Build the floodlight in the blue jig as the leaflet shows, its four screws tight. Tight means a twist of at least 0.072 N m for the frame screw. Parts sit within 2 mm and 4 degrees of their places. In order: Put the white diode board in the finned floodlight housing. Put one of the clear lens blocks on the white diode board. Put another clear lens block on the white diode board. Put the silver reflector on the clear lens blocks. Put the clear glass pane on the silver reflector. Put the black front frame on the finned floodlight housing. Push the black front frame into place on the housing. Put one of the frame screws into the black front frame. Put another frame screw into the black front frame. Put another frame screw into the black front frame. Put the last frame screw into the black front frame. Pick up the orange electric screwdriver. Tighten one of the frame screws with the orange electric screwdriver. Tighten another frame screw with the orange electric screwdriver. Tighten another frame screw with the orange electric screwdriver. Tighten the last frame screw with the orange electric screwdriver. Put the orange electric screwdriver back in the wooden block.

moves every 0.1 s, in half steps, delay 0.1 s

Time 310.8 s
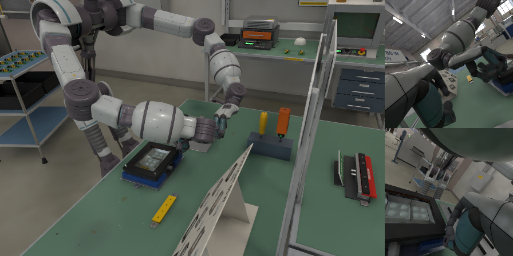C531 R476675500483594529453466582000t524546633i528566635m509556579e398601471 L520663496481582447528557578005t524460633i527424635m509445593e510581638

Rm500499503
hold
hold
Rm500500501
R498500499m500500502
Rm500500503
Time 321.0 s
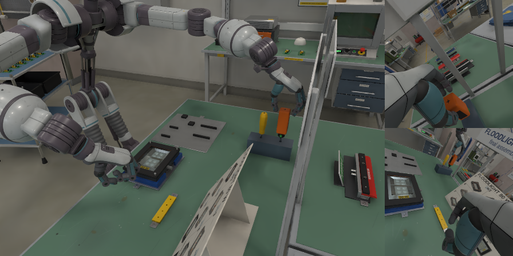C531 R436648414500600500596500528005t524540634i526576635m509554592e314570451 L589634501500600500408500540052t522478653i533406655m509406655e504563610

L499564502e491534490
L498548499e493524490
L501528498
L500520500
L499512502
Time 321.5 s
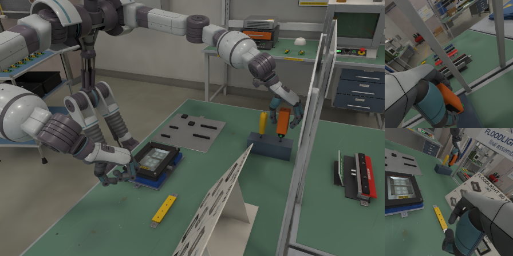C531 R436648414500600500596500528005t524540634i526576635m509554592e314569451 L589647501500600500408500540052t522478653i533406655m509406655e502571607

hold
hold
Lt500498500i500503500m500502500
Lt500495500i500506500m500505500
Li500506500m500505500
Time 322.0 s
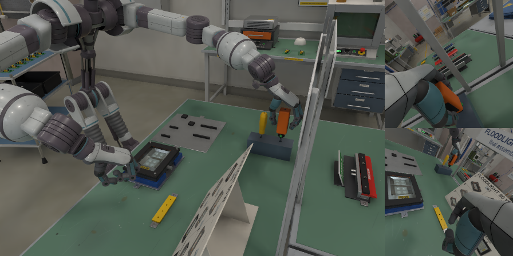C531 R436648414500600500596500528005t524540634i526576635m509554592e314569451 L589648502500600500408500539050t522478653i533407655m509407655e502572607

Lt500496500i500506500m500505500
Lt500496500i500506500m500505500
Li500506500m500505500
Lt500495499i500504499m500503499
Lt501480496i499510497m500508497
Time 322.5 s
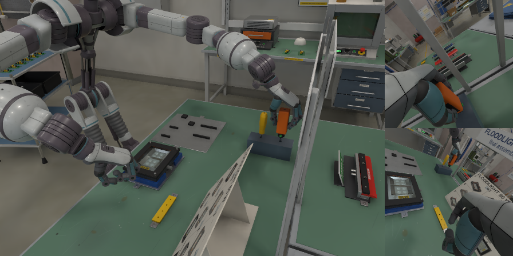C531 R436648414500600500596500528005t524540634i526576635m509554592e314569451 L589648501500600500408500539039t522474654i534415655m509414655e502572607

Lt503466490i498516495m499514494
Lt504462487i498519494m499517493
Lt504461487i498521494m499518493
Lt504462487
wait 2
L500480500
L500458500
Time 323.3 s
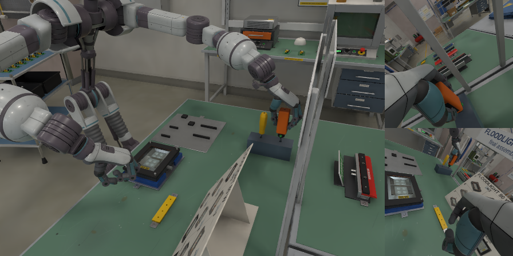C531 R436648414500600500596500528005t524540634i526576635m509554592e314569451 L589648502500600500408500539035t522471653i534416655m509414654e502572607

L500426500
L498412499
L493416497
L484440493500502500500e507464508
L463468479500506500500e506474507
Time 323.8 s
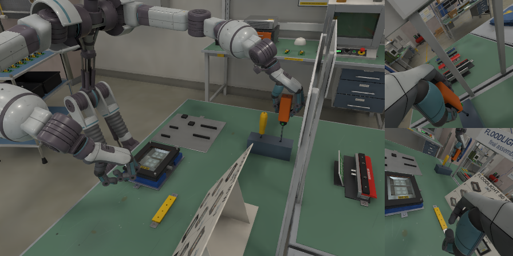C531 R436648414500600500596500528005t524540634i526576635m509554592e314569451 L588631501500600500408500539035t522471653i534415655m509414654e504564610

L443484466500508500500e503484503
L421494456502510501500e500492500
L407496452502512501500e501492498
L396496458500514500500e504490506
L393498470500514500500e506490516
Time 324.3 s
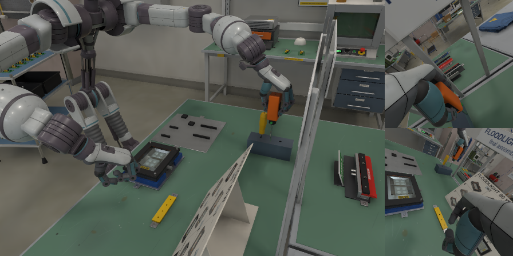C531 R436648414500600500596500528005t524540634i526576635m509554592e314569451 L572627492501600500411500547035t522471653i534415655m509414654e505559611

L391496484500514500500e508488521
L390500497501514503500e510490526
L391498504501514503500e511490529
L391498508499514502500e511490529
L391500515499514502500e511492529
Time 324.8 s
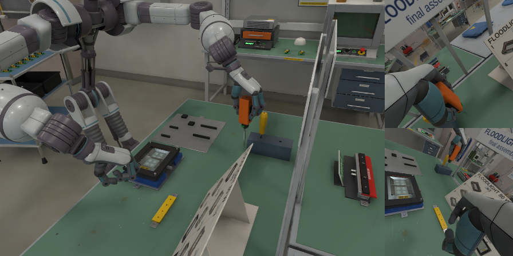C531 R436648414500600500596500528005t524540634i526576635m509554592e314569451 L543627488501600500418501558035t522471653i534415655m509414654e508556617

L390498516502514501500e507492523
L390500516502514501500e506494516
L391500515501514503500e504492511
L391500515501514503500e502494505
L391496515502514501500e500494500
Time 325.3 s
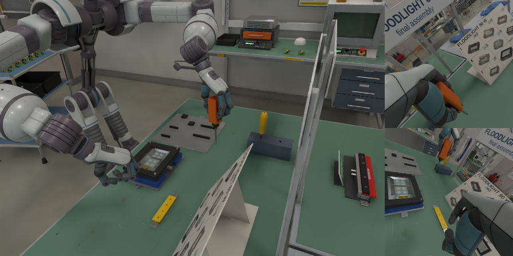C531 R436648414500600500596500528005t524540634i526576635m509554592e314569451 L514628491502600500426501568035t522471653i534416655m509414654e510555623

L390498516502514501500e500496496
L392500517502514501500t505462487e497498492
L399500514502514501500e496496489
L407498511501512503500e494496484
L432506509503508503500e496504485
